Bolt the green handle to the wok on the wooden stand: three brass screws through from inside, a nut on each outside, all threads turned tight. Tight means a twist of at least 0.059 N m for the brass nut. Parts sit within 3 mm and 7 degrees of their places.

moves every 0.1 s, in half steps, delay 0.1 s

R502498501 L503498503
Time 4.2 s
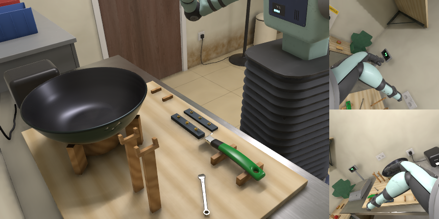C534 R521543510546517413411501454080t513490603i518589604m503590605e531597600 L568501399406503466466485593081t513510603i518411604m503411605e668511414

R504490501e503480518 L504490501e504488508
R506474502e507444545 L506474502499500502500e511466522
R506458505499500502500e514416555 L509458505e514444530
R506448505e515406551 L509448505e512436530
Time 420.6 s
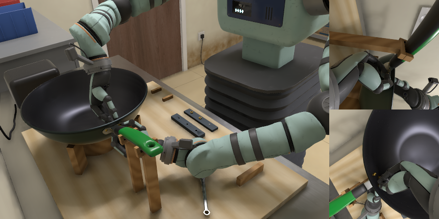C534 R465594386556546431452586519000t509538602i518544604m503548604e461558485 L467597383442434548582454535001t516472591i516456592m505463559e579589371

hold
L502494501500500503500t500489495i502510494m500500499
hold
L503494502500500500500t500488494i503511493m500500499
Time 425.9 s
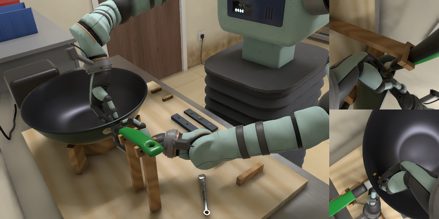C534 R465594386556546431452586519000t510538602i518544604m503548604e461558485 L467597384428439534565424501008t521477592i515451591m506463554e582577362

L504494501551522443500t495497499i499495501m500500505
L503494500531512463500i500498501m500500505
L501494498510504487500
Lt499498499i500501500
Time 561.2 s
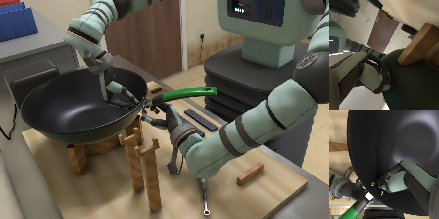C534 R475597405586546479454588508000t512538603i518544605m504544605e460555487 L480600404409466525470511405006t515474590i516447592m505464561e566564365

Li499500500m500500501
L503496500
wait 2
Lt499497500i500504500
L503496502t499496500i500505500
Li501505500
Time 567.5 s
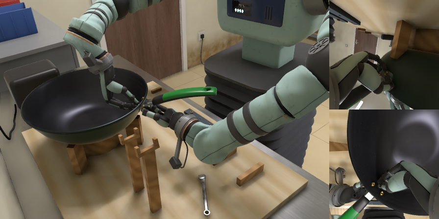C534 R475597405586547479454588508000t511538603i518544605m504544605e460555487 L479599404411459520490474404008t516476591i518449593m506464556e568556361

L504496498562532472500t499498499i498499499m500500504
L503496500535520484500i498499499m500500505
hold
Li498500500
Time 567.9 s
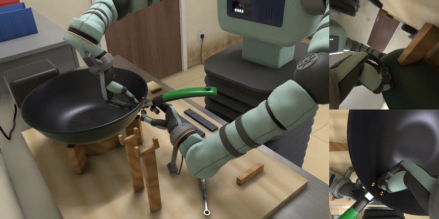C534 R475597405586546479454588508000t511538603i518544605m504544605e460555487 L480599404409466525470512405006t515474590i516447592m506464561e566564365

Lm500500501
hold
Lt499497500i500504500m500500501
L504496501t499496500i500505500
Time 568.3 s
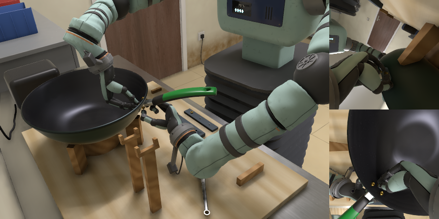C534 R475597405586546479454588508000t511538603i518544605m504544605e460555487 L480599404409466524470512405006t515474590i515447592m506464562e566564365

L505496504i501505500
Lt500497500i501505500
Lt500502501i500505500
Lt500502500i500505499
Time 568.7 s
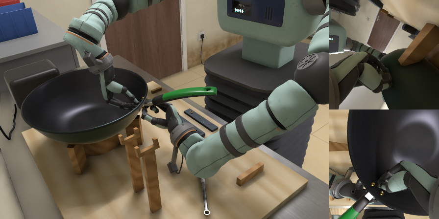C534 R475597405586546479454588508000t511538603i518544605m504544605e460555487 L480599405409466524470512405000t514471590i516453592m506464562e566564365

L502498501492494504500t501498499i501502498
L502498501465480516500t501496498i501502498m500500498e500470490
L502498501441468528500t501493498i501504498m500500497
L502498501430464532500t500495498
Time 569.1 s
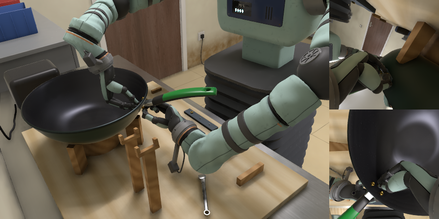C534 R475597405586547479454588508000t511538603i518544605m504544605e460555487 L480599405410463521480492402000t515471590i516454592m506464561e567561363

L502498501427466532500m500500498
L502498501426468531500i500505497m500500498
L502498501434474527500t501495498i501506497m500500498e509482492
L503498502462486516500
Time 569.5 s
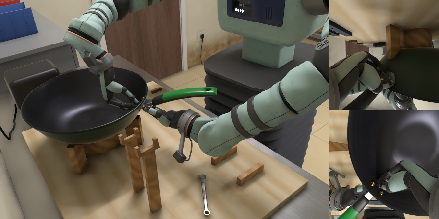C534 R475597405586546479454588508000t511538603i518544605m504544605e460555487 L480600405414453522512441420000t515471590i516454592m506464558e570554359

L503496502t500493497i501507496m500500498
hold
Lt499491496i501508495m500500498
hold
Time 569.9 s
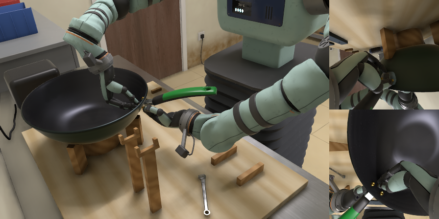C534 R475597405586546479454588508000t511538603i518544605m504544605e460555487 L480600405416452523518434427000t516471590i516455592m506464556e571553359

Lt499490495i502509494m500499498
L502494501
hold
L500494503i502510494m500499498
hold
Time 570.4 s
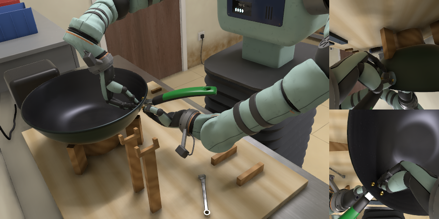C534 R475597405586546479454588508000t511538603i518544605m504544605e460555487 L480600405416451523518434427000t516471590i516455592m506463554e571553359

hold
L502492501t499493497i501507496
Lt500498499i500502499m500500501
L500492500t500501500i500499500
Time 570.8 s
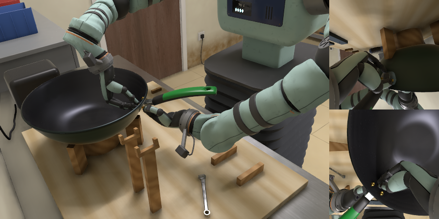C534 R475597405586546479454589508000t511538603i518544605m504544605e460555487 L480600405416452523518434427000t516471591i515454592m506462553e571553359

L500492500504502498500t500502500i500499500
L502492501530512487500t500503500i500498500
L502492501559524475500t499504500i499497500
L502494501572532469500t499506501i499496500
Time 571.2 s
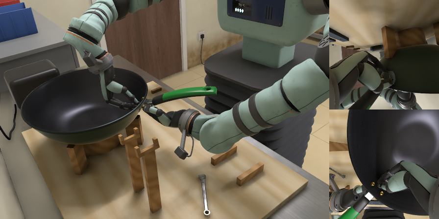C534 R475597405586547479454588508000t511538603i518544605m504544605e460555487 L480599405415453522512442420002t516471590i515453592m506462554e570553359

L503496500573534467500i499496500
L504498498570536468500t500501501m500501501
L504498498566536470500t500498500i500498500m500501504
L504498501540524480500t499498500m500500505
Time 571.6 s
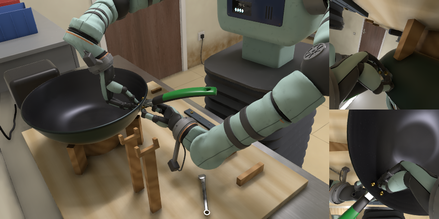C534 R475597405586547479454588508000t511538603i518544605m504544605e460555487 L479599404410462521480492402009t516476591i515448592m506462554e567560363

L504498501m500500505
L503496500503500500500m500500505
hold
hold
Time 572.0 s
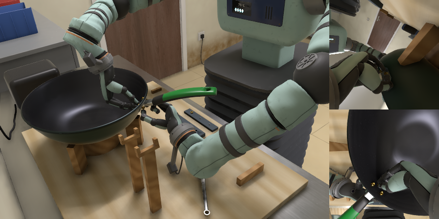C534 R475597405586547479454588508000t511538603i518544605m504544605e460555487 L479599404409466524470512405007t515474591i515447592m506463561e566565365

hold
hold
hold
hold
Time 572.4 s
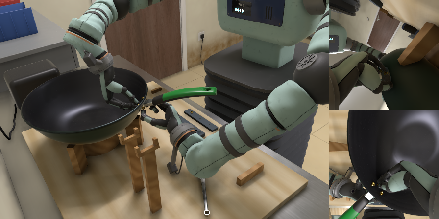C534 R475597405586546479454588508000t511538603i518544605m504544605e460555487 L479599404409466524470512405007t515474591i515447592m506463562e566565365

hold
hold
hold
hold
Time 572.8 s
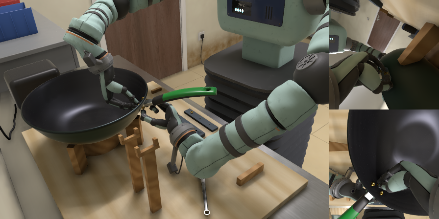C534 R475597405586546479454588508000t511538603i518544605m504544605e460555487 L479599404409466524470512405007t515474591i515447592m506463562e566564365

L503496502t500495500i501506500
L505496504
Li500506500
Lt500502499i500506499
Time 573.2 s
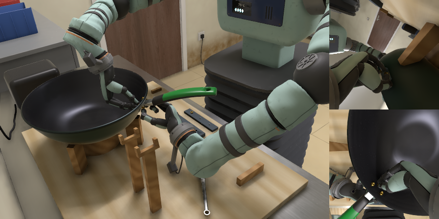C534 R475597405586546479454588508000t511538603i518544605m504544605e460555487 L480599405409466524470512405002t515471591i516452592m506463562e566564365

Lt500502499i500502499
L502496501495498504500t500498498i501503498
L502496501469482514500t500493497i501506496m500500497
L502498501445468526500t501491496i502508495e505456481
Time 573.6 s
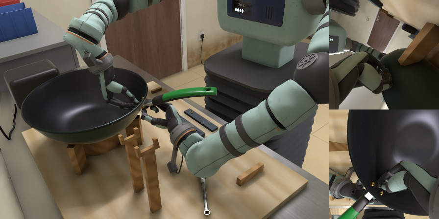C534 R475597405586546479454588508000t511538603i518544605m504544605e460555487 L479599405409465523473507404001t515472590i516455591m506463562e567562364

L504500501433464532500
L504500501428466531500t501491496i501509495m500500497
L502498501426468531500
L502498501430472529500t502491496m500500497
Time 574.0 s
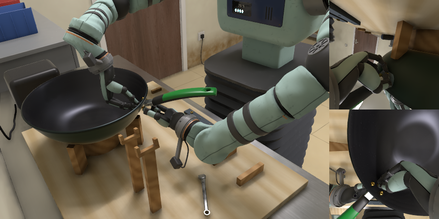C534 R475597405586546479454588508000t511538603i518544605m504544605e460555487 L480600405413455520503455411000t514471590i519455591m506463558e569554359

L503496502457482517500
L503494502485494506500m500500498
hold
L503494502499500502500m500500498
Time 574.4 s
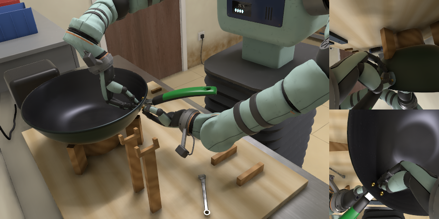C534 R475597405586546479454588508000t511538603i518544605m504544605e460555487 L480600405415452523517434427000t516471590i517455592m506463555e571553358

hold
hold
Lt500493497i500508495
L503492500t500498499i500503499
Lt500501500i500499500m500500501
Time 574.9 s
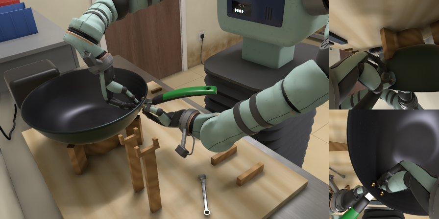C534 R475597405586546479454589508000t511538603i518544605m504544605e460555487 L480600405416452523518434427000t516471590i518455592m506463554e571553358

L503492500504502498500t500502500
L502492501531512489500t500503500i500498500
L500494500561524476500t499504501i500498500
L503496500572532469500t499506501i500496500
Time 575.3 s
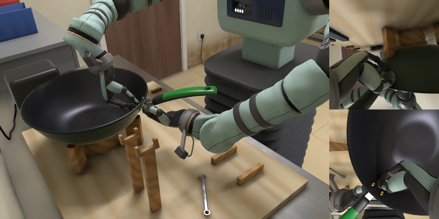C534 R475597405586546479454588508000t511538603i518544605m504544605e460555487 L480599405415452522512442420001t516471590i518453592m506463554e571553359

L504496498571536466500t500503500
L503496500570538468500t500500499
L503498500566534470500t500498500i499497500m500501503
L504498501540522480500t499499500m500500505
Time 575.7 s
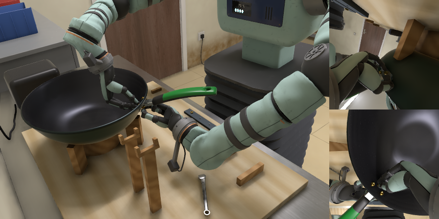C534 R475597405586547479454588508000t511538603i518544605m504544605e460555487 L479599404410463522480492402007t516475590i518449592m506463554e567560363

Li498499500m500500505
Lm499500505
L503496500i498500499
hold
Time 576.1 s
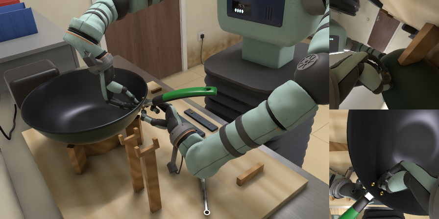C534 R475597405586547479454588508000t511538603i518544605m504544605e460555487 L480599404409466524470512405006t515474590i516447592m505463561e566565365

Lm500500501
hold
hold
hold
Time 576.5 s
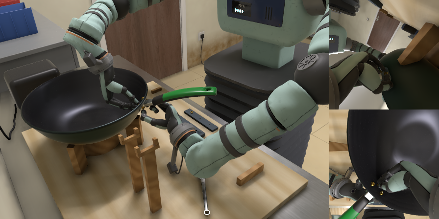C534 R475597405586546479454588508000t511538603i518544605m504544605e460555487 L479599404409466524470512405007t515474590i515447591m505464562e566564364

hold
hold
hold
hold
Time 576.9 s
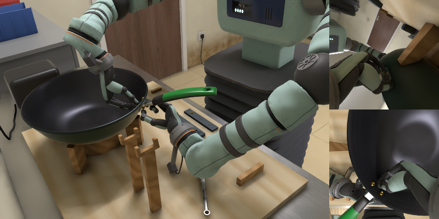C534 R475597405586546479454588508000t511538603i518544605m504544605e460555487 L479599404409466524470512405007t515474590i515447591m505464562e566564364

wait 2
L504496501t500496500i501504500
L503496502
L503496502t500496500i501505500
Li500505500
Lt500503500i500505500
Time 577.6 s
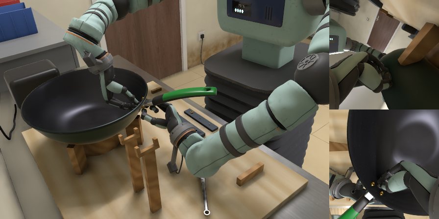C534 R475597405586546479454588508000t511538603i518544605m504544605e460555487 L480599405409466524470512405001t515471590i516451591m505464562e566564364

L504496501496498502500i500505500
L503496502472484514500t500499499i500501499e498476493
L502498501445468526500t500495499i501502498m500500499
L502500501433464532500i501502498m500500498
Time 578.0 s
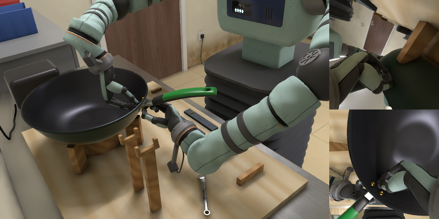C534 R475597405586547479454588508000t511538603i518544605m504544605e460555487 L480599405410463521479495402001t515472590i516455591m505464562e566562363

L503500502427466532500t500496499i501504498m500500497
L502498501426468531500t500495498i500505498
L502498501430470529500i500506497m500500497e511480489
L503496502455482519500t500494497i501506497
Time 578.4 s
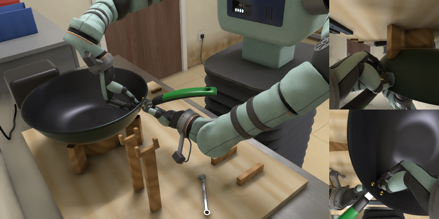C534 R475597405586546479454588508000t511538603i518544605m504544605e460555487 L480600405414453521511443418000t515471590i516454592m505464559e570554359

L503496502t500493497i502507496m500500497
Lt499492496
Lt499491496i501508495m500500498
Lt499493497i500507496
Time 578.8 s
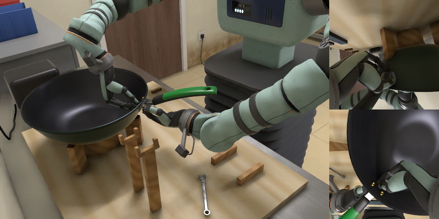C534 R475597405586547479454588508000t511538603i518544605m504544605e460556487 L480600405416452523518434427000t517471590i517454592m505464556e571553358

L503494500t500498499i500502499m500500501
L503492500t500501500i501500500
Lt500502500i501499500
L503494500504502498500t499504500i500498500
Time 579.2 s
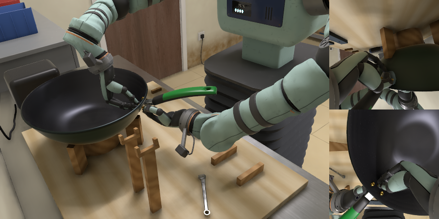C534 R475597405586546479454588508000t511538603i518544605m504544605e460556487 L480600405416452523518434427000t517470590i517453592m505464557e571553358

L503494500531512489500t499505501i500497500
L503494500561524476500t499505501i500496500
L502496501572532469500
L503496500573536468500t500501500
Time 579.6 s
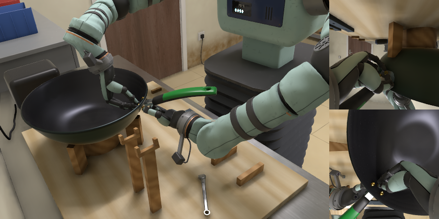C534 R475597405586547479454588508000t511538603i518544605m504544605e460555487 L480599404413456519501459409006t517475591i517450592m505463557e569554359

L503496500570538468500t499498500i499498500m500500502
L504498498564536469500m500500504
L506498499540522480500i498499500m500500504
Lt499499500m500500503
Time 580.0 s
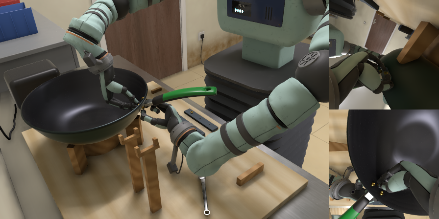C534 R475597405586546479454588508000t511538603i518544605m504544605e460556487 L480599404409466524471509405006t516474591i516448592m505464559e566563364

L502496501503500500500m500500502
hold
hold
hold
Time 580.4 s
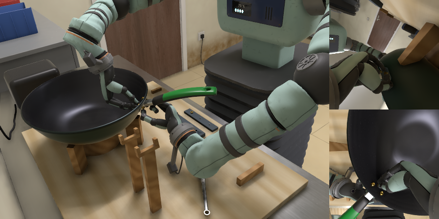C534 R475597405586547479454588508000t511538603i518544605m504544605e460556487 L479599404409466524470512405006t515474591i515448592m505464562e566565365

hold
hold
L506498499
hold
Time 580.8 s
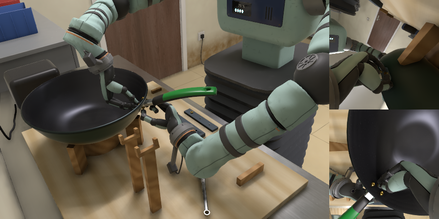C534 R475597405586546479454588508000t511538603i518544605m504544605e460556487 L479599404409466524470512405006t515474591i515448592m505464562e566564365

hold
hold
hold
hold
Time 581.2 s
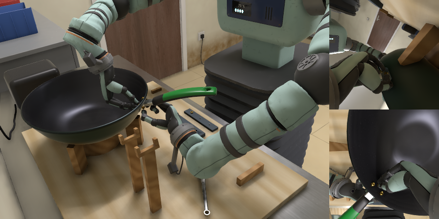C534 R475597405586546479454588508000t511538603i518544605m504544605e460556487 L480600404409466524470512405006t515474591i515448592m505464562e566565364

hold
hold
hold
hold
hold
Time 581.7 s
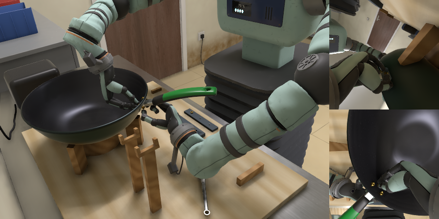C534 R475597405586546479454588508000t511538603i518544605m504544605e460556487 L480600404409466524470512405006t515474591i515448592m505464562e566565364

hold
hold
hold
L503496502t500499500i500502500
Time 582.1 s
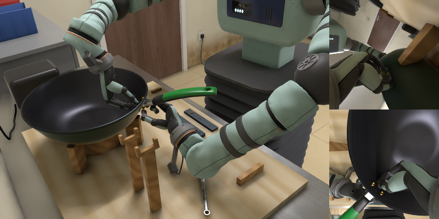C534 R475597405586546479454588508000t511538603i518544605m504544605e460556487 L480600404409466524470512405006t515474591i515448592m505464562e566565364

Lt500496500i501505500
Li501505500
Lt500496500i501506500
Lt499501500i500505500
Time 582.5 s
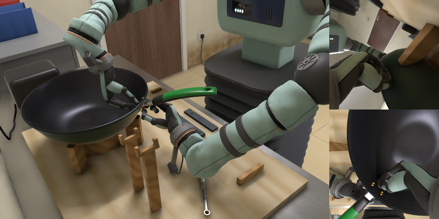C534 R475597405586546479454588508000t511538603i518544605m504544605e460556487 L480599404409466524470512405000t515471591i516452592m505464562e566565364

L503496502495498504500i500505499
L503496502471484515500t500498498i500503498
L502498501445468526500t501496497i501502497m500500498
L502500501431464531500t501494497i501504497e506452482
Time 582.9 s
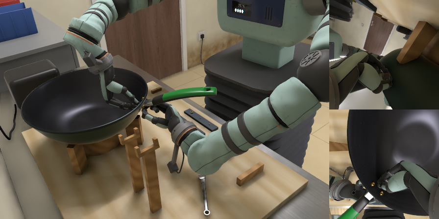C534 R475597405586546479454588508000t511538603i518544605m504544605e460556487 L480599405410463521479495402000t515471590i516455592m505464562e567562363

L502498501427466532500m500500497
L502498501427466533500t501494498i501505498m500500497
L502498501431470528500t501493498i501506498
L504498501457484517500t501493497i501506497m500500497
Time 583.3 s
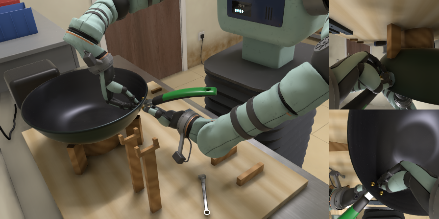C534 R475597405586546479454588508000t511538603i518544605m504544605e460556487 L480600405415453522514439422000t515471590i516454592m505464558e571553359

L503496502484496508500t500492497i501507496
Lt499491496i501508495m500500498
L502496501i501509495m500500498
Lt500493497i501507496
